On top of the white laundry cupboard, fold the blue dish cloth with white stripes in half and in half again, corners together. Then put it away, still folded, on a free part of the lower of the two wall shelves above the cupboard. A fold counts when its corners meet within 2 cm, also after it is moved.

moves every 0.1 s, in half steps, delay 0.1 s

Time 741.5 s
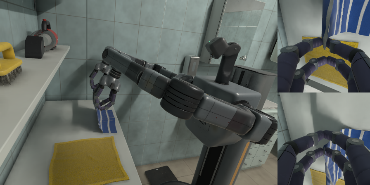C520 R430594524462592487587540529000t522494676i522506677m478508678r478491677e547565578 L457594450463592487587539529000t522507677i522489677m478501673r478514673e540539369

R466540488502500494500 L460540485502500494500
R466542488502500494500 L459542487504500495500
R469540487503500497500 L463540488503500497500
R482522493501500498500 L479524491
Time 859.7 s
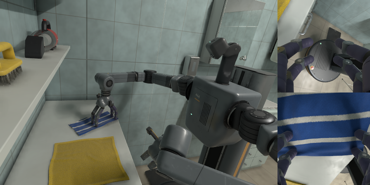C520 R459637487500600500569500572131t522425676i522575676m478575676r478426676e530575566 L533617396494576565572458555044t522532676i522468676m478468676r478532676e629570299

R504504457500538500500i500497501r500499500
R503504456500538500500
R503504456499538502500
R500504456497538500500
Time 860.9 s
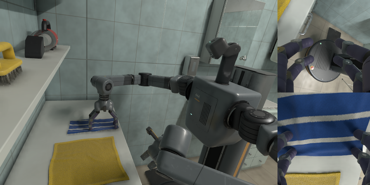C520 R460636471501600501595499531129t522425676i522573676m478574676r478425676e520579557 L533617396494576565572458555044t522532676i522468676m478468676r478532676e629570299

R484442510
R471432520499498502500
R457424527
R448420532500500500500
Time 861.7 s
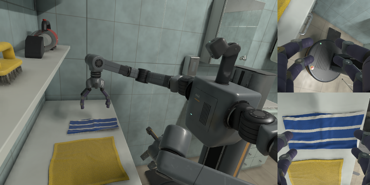C520 R444606481500600499595500532130t522425676i522574676m478575676r478426676e516572553 L533617396494576565572458555044t522532676i522468676m478468676r478532676e629570299

R500500500
hold
Rt500505500i500497499m500495500r500503499
R510508500t500512500i500489499m500487500r500511499
R517514501t500511500i500489500r500511500
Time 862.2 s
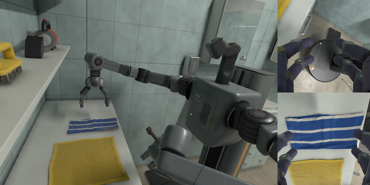C520 R443605481500600499595500532127t522426676i522573676m478574676r478427676e516572552 L533617396494576565572458555044t522532676i522468676m478468676r478532676e629570299

R522516502t500508500i500488500m500488500r500513500
R522516502t500504500i500487500m500487500r500513500
R520518501t500504500i500488500m500487500r500512500
R520516501t500506500i500488500m500488500r500512500
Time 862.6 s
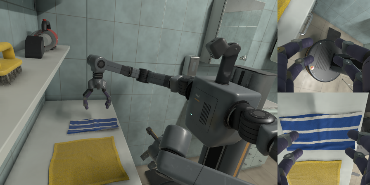C520 R448609481500600499595500532100t522438676i522558676m478558676r478442676e518572555 L533617396494576565572458555044t522532676i522468676m478468676r478532676e629570299

R522516502t500508500i500488500m500488500r500512500
R523516501t500509500i500488500m500488500r500512500
R520516501t500509500i500488500m500488500r500512500
R520516501t500511500i500489500m500490500r500511500
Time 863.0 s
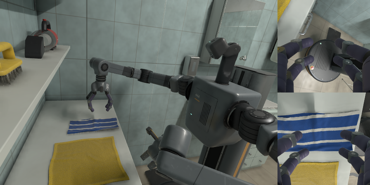C520 R452612482500600499595501532077t522447676i522543676m478543676r478457676e521573559 L533617396494576565572458555044t522532676i522468676m478468676r478532676e629570299

R522518502501500498500t500512500i500495500m500495500r500505500
R522516502t500512500i500496500m500496500r500504500
R520516501t500501500m500498500
R520516501t500505499i500488498m500488498r500513498
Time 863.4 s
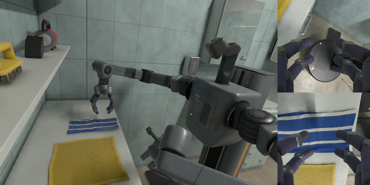C520 R457616482500600500595500532053t522462676i522534676m478534676r478466676e524574561 L533617396494576565572458555044t522532676i522468676m478468676r478532676e629570299

R520516501t500504500i500499500m500499500r500501500
R520516501
R520516501t500503500m500505501
R523516501
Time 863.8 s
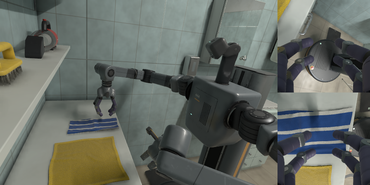C520 R461620482500600500595500532044t522466676i522530676m478530675r478470675e526574564 L533617396494576565572458555044t522532676i522468676m478468676r478532676e629570299

R523516501t500501500
R522516502500500500500
R520516501
R520518501
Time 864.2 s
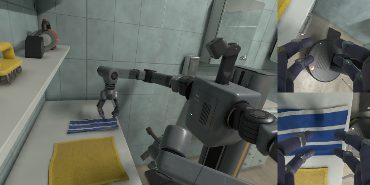C520 R466623482500600500595500532045t522468676i522532676m478532676r478468676e529574566 L533617396494576565572458555044t522532676i522468676m478468676r478532676e629570299

R518518500
R516520500
R510522498
R505524497
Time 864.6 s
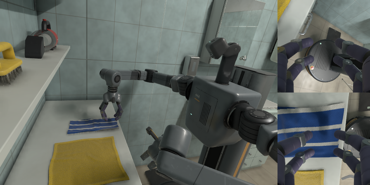C520 R470628482500600500595500531045t522468676i522532676m478532676r478468676e532574568 L533617396494576565572458555044t522532676i522468676m478468676r478532676e629570299

R501526496
R501526496
R502522491
R506516487
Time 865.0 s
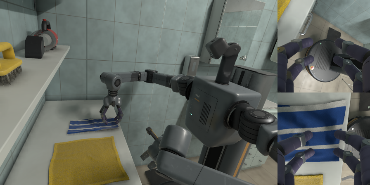C520 R471633482500600500595500532045t522468676i522532676m478532676r478468676e532575568 L533617396494576565572458555044t522532676i522468676m478468676r478532676e629570299

R507508482
R507502479
R507500479
R507500479
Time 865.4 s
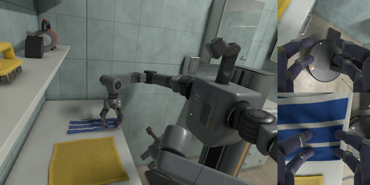C520 R472636479500600500595500532045t522468676i522532676m478532676r478468676e530576566 L533617396494576565572458555044t522532676i522468676m478468676r478532676e629570299

R507500479
R507500479
R508500478e488498490
R507500479
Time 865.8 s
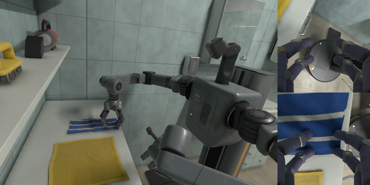C520 R474636473500600500595500531045t522468676i522532676m478532676r478468676e528577564 L533617396494576565572458555044t522532676i522468676m478468676r478532676e629570299

hold
R503500497
hold
R500500500
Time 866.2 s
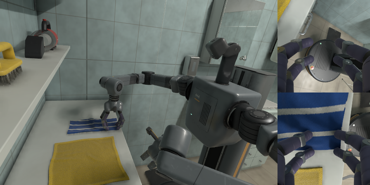C520 R475636471500600500595500532045t522468676i522532676m478532676r478468676e526577563 L533617395494576565572458555044t522532676i522468676m478468676r478532676e629570299

hold
R500504500
R500508500
hold
